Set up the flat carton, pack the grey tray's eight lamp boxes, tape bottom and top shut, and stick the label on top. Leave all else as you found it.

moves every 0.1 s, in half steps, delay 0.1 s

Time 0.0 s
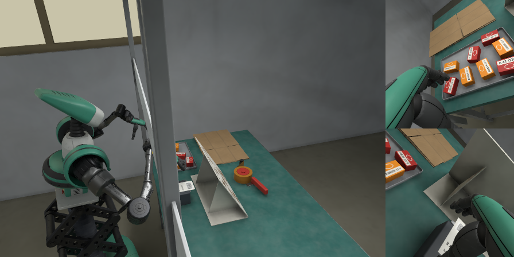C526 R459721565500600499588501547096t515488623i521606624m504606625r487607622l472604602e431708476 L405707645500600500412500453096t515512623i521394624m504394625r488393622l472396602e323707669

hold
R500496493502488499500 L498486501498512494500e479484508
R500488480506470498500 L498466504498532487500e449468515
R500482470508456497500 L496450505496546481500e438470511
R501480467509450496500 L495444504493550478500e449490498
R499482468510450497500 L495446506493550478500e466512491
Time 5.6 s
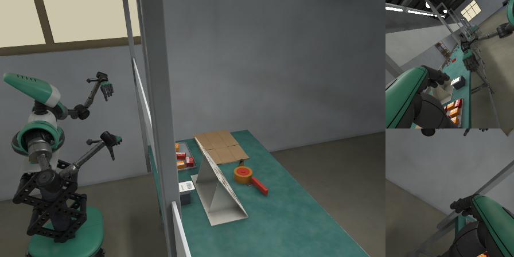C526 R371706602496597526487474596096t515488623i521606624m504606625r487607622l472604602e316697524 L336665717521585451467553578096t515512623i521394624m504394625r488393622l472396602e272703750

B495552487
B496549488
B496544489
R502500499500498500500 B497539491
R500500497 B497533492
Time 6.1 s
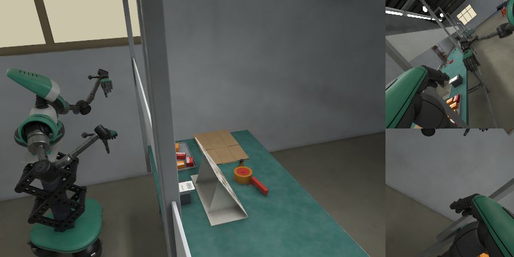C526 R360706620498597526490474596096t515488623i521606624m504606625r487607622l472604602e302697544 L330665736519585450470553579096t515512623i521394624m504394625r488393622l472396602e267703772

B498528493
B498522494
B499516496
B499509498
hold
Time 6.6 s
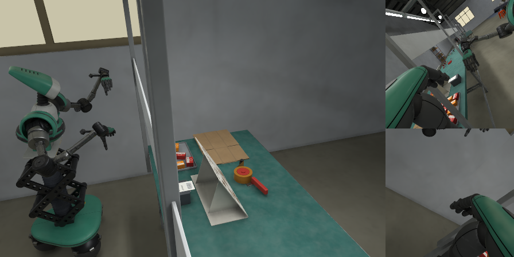C526 R356706627498597526491474596096t515488623i521606624m504606625r487607622l472604602e297697552 L328665744518585450471553580096t515512623i521394624m504394625r488393622l472396602e266703780

hold
hold
hold
hold
hold
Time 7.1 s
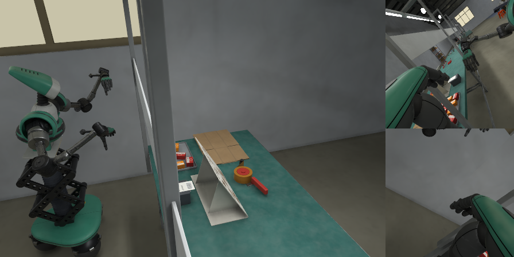C526 R356706627498597526491474596096t515488623i521606624m504606625r487607622l472604602e297697553 L328665744518585450471553580096t515512623i521394624m504394625r488393622l472396602e266703781

hold
hold
hold
R502498506500502500500
R506492515499506498500
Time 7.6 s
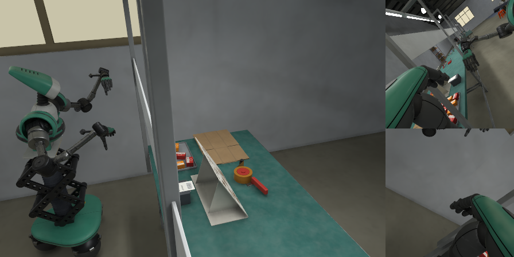C526 R356706627498597526492474596096t515488623i521606624m504606625r487607622l472604602e297698553 L328665744518585450471553580096t515512623i521394624m504394625r488393622l472396602e266703781

R512486526499512498500
R517480540499516498500e515490504
R521474552500522497500e522482506
R524464559501526494500e525478507
R524456567505528494500e526478508
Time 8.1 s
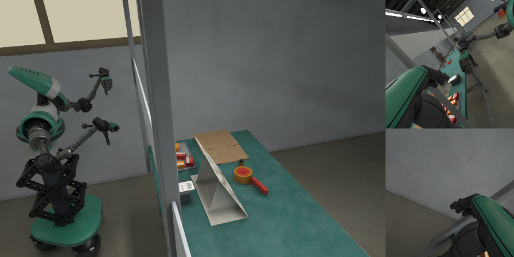C526 R361700638504597525507475597096t515488623i521606624m504606625r487607622l472604602e302695555 L328665744518585450471553580096t515512623i521394624m504394625r488393622l472396602e266703781

R522448573510530490500e527472510
R519442576514530489500e526468508
R513438578516528488500e526464508
R506436575519524489500e523462508
R499434570523520488500e516460505
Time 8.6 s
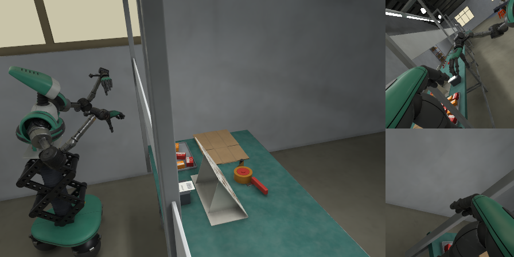C526 R366686657519593532527464589096t515488623i521606624m504606625r487607622l472604602e310686558 L328665744518585450471553580096t515512623i521394624m504394625r488393622l472396602e266702781

R494436562524516489500e512462503
R488442554523510491500e511466502
R484450546520506493500e508470501
R486462535518506494500e505478504
R487470527514504495500e500482497
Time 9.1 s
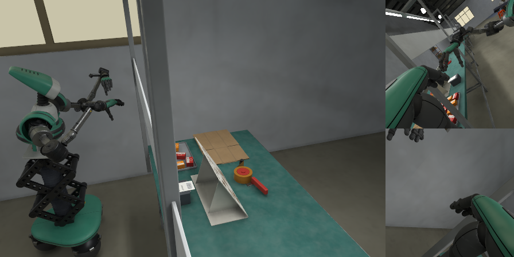C526 R364672671528584546532447578096t515488623i521606624m504606625r487607622l472604602e313678559 L328664744518585450471553580096t515512623i521394624m504394625r488393622l472396602e266702781

R491484514508502497500e501488502
R496490505
hold
hold
R500500500
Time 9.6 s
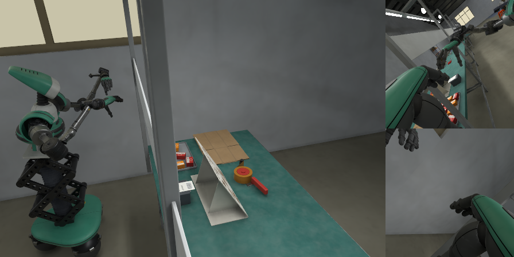C526 R363670673530582548532444576096t515488623i521606624m504606625r487607622l472604602e313677559 L328665744518585450471553580096t515512623i521394624m504394625r488393622l472396602e266702781

hold
L500498497
L507496490504496502500
L516492478506488505500e503484508
L528488467509482506500e500474513
L537488455511476504500e499466516
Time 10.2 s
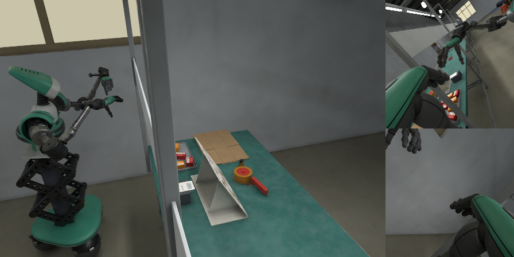C526 R363670673530582548532444576096t515488623i521606624m504606625r487607622l472604602e313677559 L331664740519587455464549580096t515512623i521394624m504394625r488393622l472396602e266699782

L542488449512470503500e497458517
L547492446512466503500e494452519
L550494446512462499500e488450521
L548500447510462493500e484446522
L544504452507462490500e478446521
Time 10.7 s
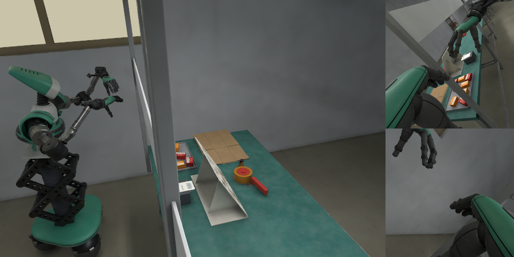C526 R363670673530582548532444576096t515488623i521606624m504606625r487607622l472604602e313677559 L344662728528592472441540570096t515512623i521394624m504394625r488393622l472396602e265687787

L540508460505464486500e473448520
L532510466500470483500e469452518
L524514472497476482500e461456519
L516514478494480482500e463464515
L509514481493486483500e462470513
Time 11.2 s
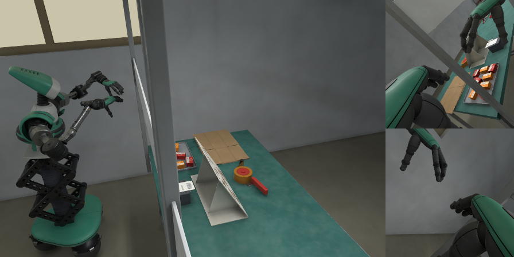C526 R363669673530582548532444576096t515488623i521606624m504606625r487607622l472604602e313677559 L352665720545587482430547554096t515512623i521394624m504394625r488393622l472396602e258675791

L503516483492490486500e466476511
L499512488492494489500e469478508
L496510491493498490500e475486506
L495508494495500494500e481490504
L498502497498500497500
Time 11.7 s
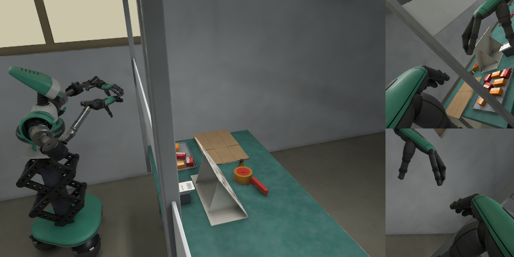C526 R363670673530582548532444576096t515488623i521606624m504606625r487607622l472604602e313677559 L353669716554581479433557547096t515512623i521394624m504394625r488393622l472396602e251670793

L499500498
hold
hold
hold
Le504510499
Le513528498
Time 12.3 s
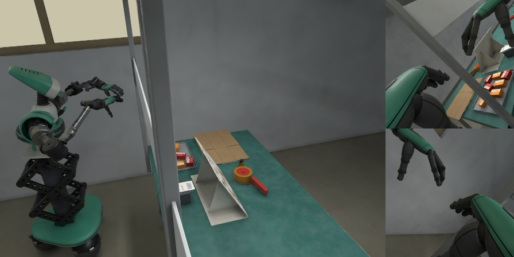C526 R363670673530582548532444576096t515488623i521606624m504606625r487607622l472604602e313677559 L352669716554581479433557547096t515512623i521394624m504394625r488393622l472396602e251670793

Le515538497
L502502499e521548495
Le521548492
Le524554489
Le525556484
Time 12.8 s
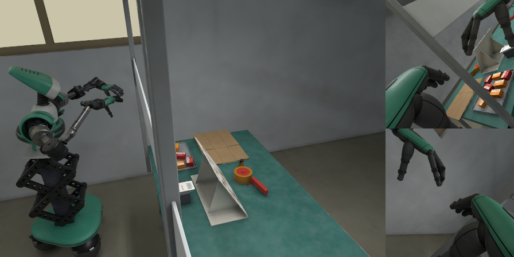C526 R363670673530582548532444576096t515488623i521606624m504606625r487607622l472604602e313677559 L353669716554581478433557547096t515512623i521394624m504394625r488393622l472396602e255680792

Le531562477
L499500498e533566471
Le538570464
Le542572456
L502502499e545572447
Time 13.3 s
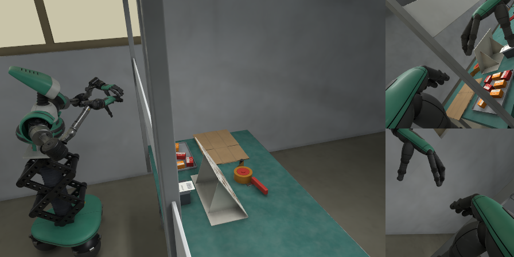C526 R363670673530582548532444576096t515488623i521606624m504606625r487607622l472604602e313677559 L352669716555581478433558547096t515512623i521394624m504394625r488393622l472396602e265699783

Le545568437
Le545564430
Le546558424
Le545552417
L500500497e545546410
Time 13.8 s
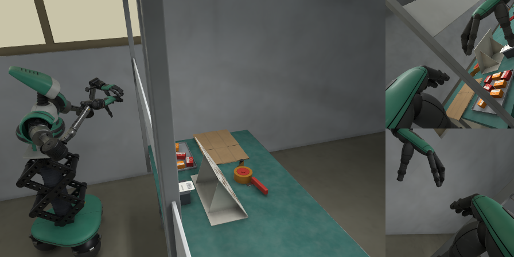C526 R363670673530582548532444576096t515488623i521606624m504606625r487607622l472604602e313677559 L352669716555581478434558547096t515512623i521394624m504394625r488393622l472396602e276716765

Le544536405
L499500496501500502500e540528403
L499500498e532516422
Le516506458
hold
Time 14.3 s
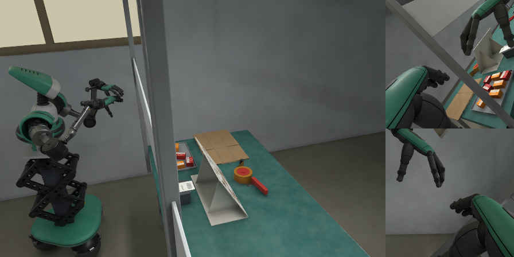C526 R363670673530582548532444576096t515488623i521606624m504606625r487607622l472604602e313677559 L353669716555581478433558547096t515512623i521394624m504394625r488393622l472396602e285722745

hold
hold
Re506520508
Re512542516
Re515556524
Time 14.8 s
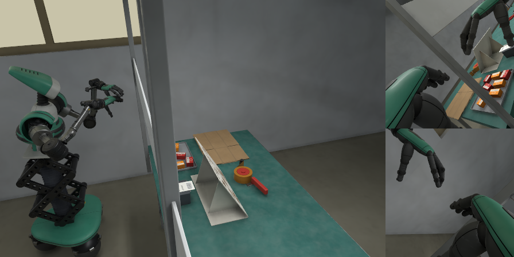C526 R363669673530582548532444576096t515488623i521606624m504606625r487607622l472604602e314681561 L352669716555581478433558547096t515512623i521394624m504394625r488393622l472396602e285722745

Re516560528
R500498500e516562535
R500498500500500500500e518568544
R500498500e516570553
Re515572561
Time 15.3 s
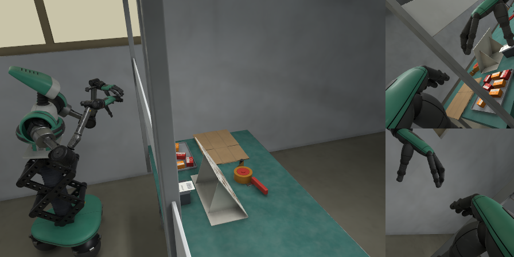C526 R363669673530582549532443576096t515488623i521606624m504606625r487607622l472604602e318697571 L352669716555581478433558547096t515512623i521394624m504394625r488393622l472396602e285722745

R500500500e514568569
R500500500e511566576
Re507562584
Re505556591
Re501548596
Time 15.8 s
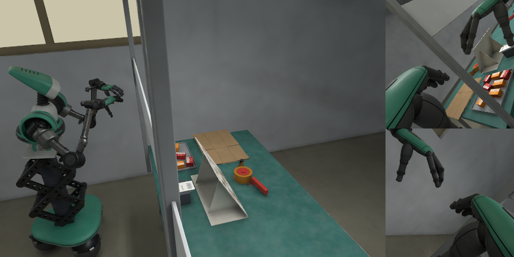C526 R363670673530582549532443576096t515488623i521606624m504606625r487607622l472604602e320711586 L353669716555581478433558547096t515512623i521394624m504394625r488393622l472396602e285722745

R500500500e499542600
Re496532602
Re493524605
Re491514592
R498500501
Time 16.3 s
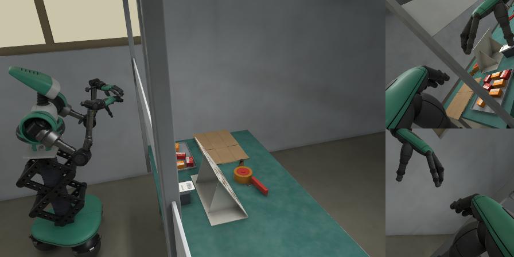C526 R363670673530582549531443576096t515488623i521606624m504606625r487607622l472604602e318722617 L353669716555581478433558547096t515512623i521394624m504394625r488393622l472396602e285722745

hold
R499500498500502500500
hold
hold
B501503500
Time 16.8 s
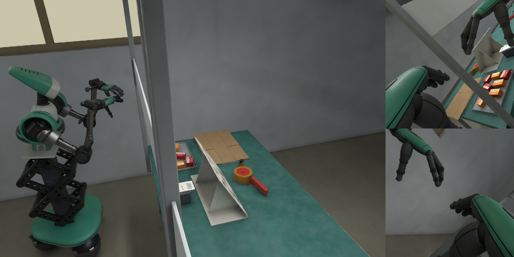C526 R363670673530582549532443576096t515488623i521606624m504606625r487607622l472604602e318722618 L353669716555581478433558547096t515512623i521394624m504394625r488393622l472396602e285722745

R500498500 B502510500
B505521500
B508532501
B510542501
B512550501
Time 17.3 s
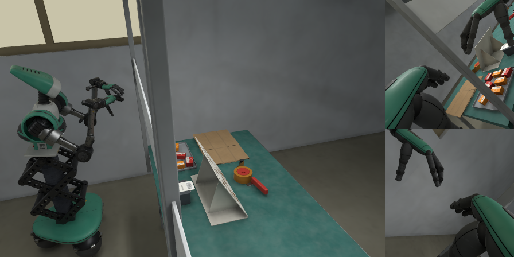C526 R363669683530582549532443576096t515488623i521606624m504606625r487607622l472604602e318722631 L352669726555581479433558547096t515512623i521394624m504394625r488393622l472396602e284722757

B514558501
B516563501
B516567501
B517568501
B516568501
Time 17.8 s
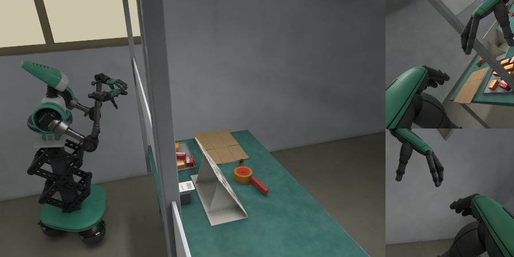C526 R362670712530582549532443576096t515488623i521606624m504606625r487607622l472604602e318722657 L352669755555581479433558547096t515512623i521394624m504394625r488393622l472396602e284722783

B516565501
B515561501
B513554501
B511546501
B509536500
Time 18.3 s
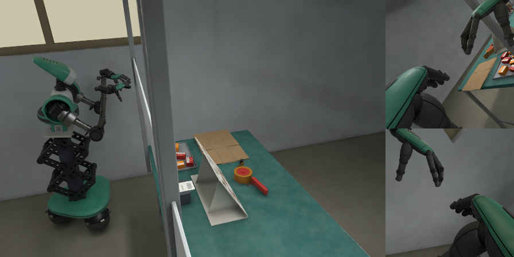C526 R362670749530582549531444576096t515488623i521606624m504606625r487607622l472604602e317722695 L351669792555581478433558546096t515512623i521394624m504394625r488393622l472396602e282722821

B507525500
B503514500
hold
B502501500
B504499500
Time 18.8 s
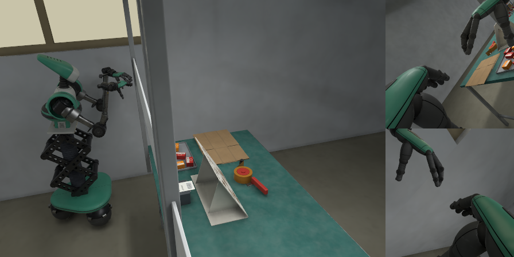C526 R361670758530582549531443576096t515488623i521606624m504606625r487607622l472604602e317722703 L350669801555581479433558546096t515512623i521394624m504394625r488393622l472396602e282722829

B507500500
B509500500
B512500500
B513499500
B515500500
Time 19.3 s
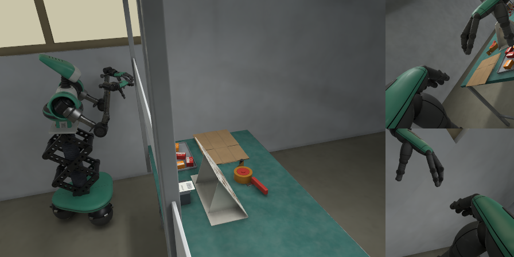C526 R366669759530582549531443576096t515488623i521606624m504606625r487607622l472604602e322722704 L355669802555581479433558546096t515512623i521394624m504394625r488393622l472396602e287722830

B517500500
B520500500
B523500500
B525500499
B526500499
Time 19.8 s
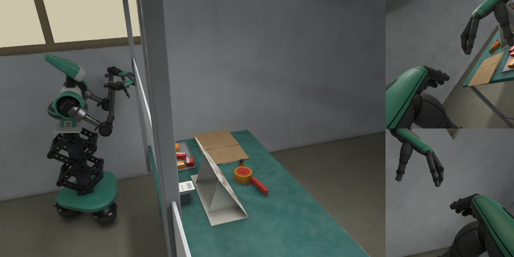C526 R375669761530582549531443576096t515488623i521606624m504606625r487607622l472604602e332722706 L364669805555581479433558546096t515512623i521394624m504394625r488393622l472396602e298722833

B527500500
B530500500
B532500500
B533500500
B535500500
